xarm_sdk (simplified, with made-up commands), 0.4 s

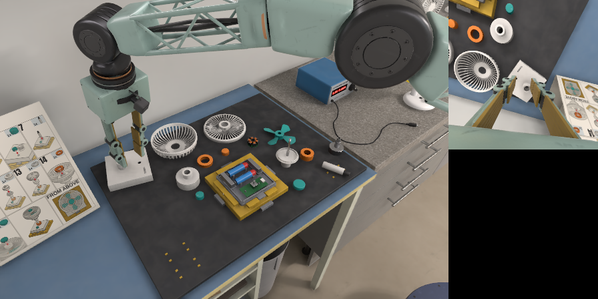R 721 -881 102, 4 -11 -99, 97 22 2, 44. Camera 850 -235 689, -40 -60 -69, -82 57 -2
arm.set_servo_cartesian([721.2, -881.0, 102.4, 178.9, 6.8, 102.7])
arm.set_gripper_position(213)

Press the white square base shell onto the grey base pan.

arm.set_servo_cartesian([744.5, -907.9, 100.4, 180.0, 9.2, 113.0])
